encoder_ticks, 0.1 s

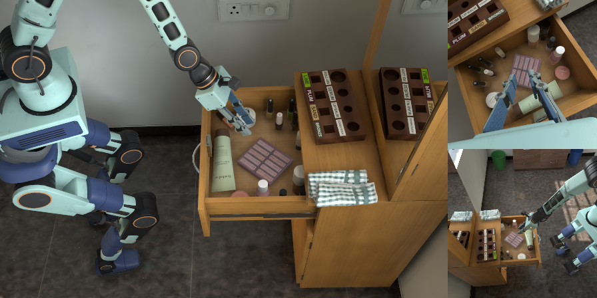R joints -5 35 -24 128 163 10 37, 511 -179 795, 44 -27 -86, -51 -86 1, 30. Torso joints 291. Base. Camera 282 -912 1817, 12 55 -83, 95 -30 -6
1990,2444,1776,3500,3898,2163,2468,30,291,0,0,2048

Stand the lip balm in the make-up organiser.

2006,2495,1793,3432,3781,2160,2567,32,291,0,0,2048
